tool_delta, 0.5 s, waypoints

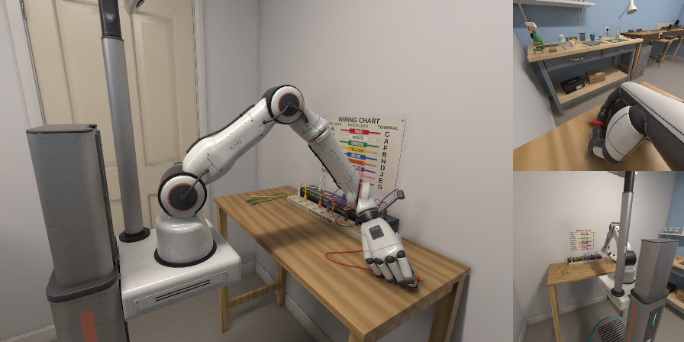R 456 474 616, 53 82 -20, -36 0 -93, 6, tips 25 47 154, 25 87 156, 9 62 105, -14 57 94, -30 55 85. Base. Camera 472, 0 24 97, 100 -1 0

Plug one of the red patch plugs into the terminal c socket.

R498500502500500500494t500507501i501491501m500500500r500500500l500500500 B500500500
